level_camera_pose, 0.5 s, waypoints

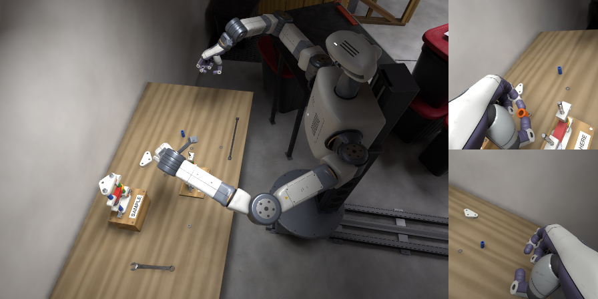R -100 878 998, -8 95 -31, -99 -4 16, 15, tips 18 25 107, 17 68 108, 7 43 74, -10 40 66, -21 39 59. L -230 945 595, 14 97 20, 69 5 -73, 6, tips 17 -29 107, 18 -56 109, 6 -44 66, -10 -41 59, -21 -41 53. Base. Camera 1157, -3 83 56, 100 4 0
R475720499492595469401496516015t500500500i500500500m500500500r500500500l500500500 L442736399514597520569505427006t500500500i500500500m500500500r500500500l500500500 B500500500

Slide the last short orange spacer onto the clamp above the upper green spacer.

R475720499492595469401496515016t500499500 L452735406515597520565505424000t500498498i500506497l501500500
